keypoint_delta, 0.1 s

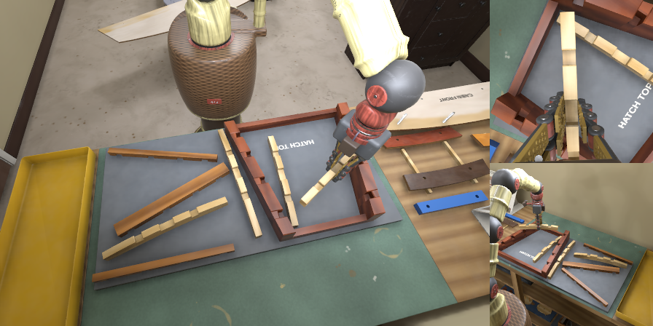R 242 549 304, 0 100 1, -68 0 73, 17. Base. Camera 684, 1 86 51, 100 -1 0

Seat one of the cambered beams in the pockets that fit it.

R494500479489500502508500494 B500500500
